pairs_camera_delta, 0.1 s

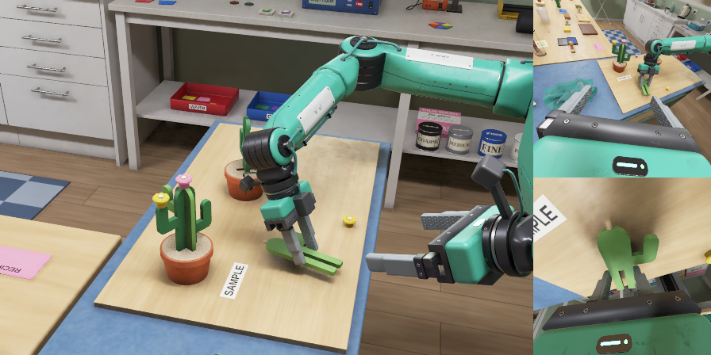R 72 138 1167, 34 91 25, 51 -40 76, 41. L 171 79 771, -65 6 76, 70 -36 62, 110. Base. Camera 750, 3 -86 -50

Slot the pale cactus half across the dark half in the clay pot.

R: position x=-3 y=-50 z=-18 rotation rx=-4.1 ry=-5.3 rz=-1.1 grip=-10 | L: position x=+0 y=+0 z=+0 rotation rx=+0.0 ry=+0.0 rz=+0.1 | base forward=+0 left=+0 turn_left=+0.0
